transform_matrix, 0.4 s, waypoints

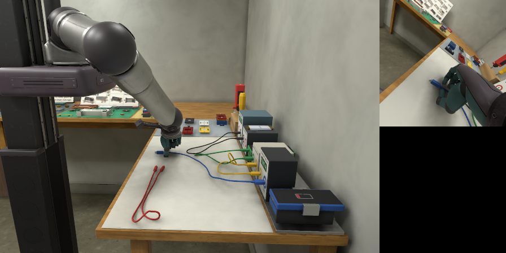R 318 146 0, -6 21 -98, -6 98 21, 5, tips 18 32 106, 18 62 107, 6 43 75, -10 40 66, -21 39 60. Base. Camera 439 -809 377, -3 96 -27, 100 3 0
matrix: -0.996 -0.063 -0.061 0.318 -0.074 0.976 0.206 0.146 0.046 0.209 -0.977 0.000; gripper: 0.005; thumb: 0.018 0.032 0.106; index: 0.018 0.062 0.107; middle: 0.006 0.043 0.075; ring: -0.010 0.040 0.066; little: -0.021 0.039 0.060
base: 0.000 0.000 0.000

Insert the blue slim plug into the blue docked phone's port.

matrix: -0.995 -0.071 -0.073 0.318 -0.085 0.975 0.206 0.145 0.057 0.212 -0.976 -0.002; gripper: 0.000; thumb: 0.018 0.037 0.106; index: 0.018 0.058 0.107; middle: 0.006 0.043 0.074; ring: -0.010 0.041 0.066
base: 0.000 0.001 0.000
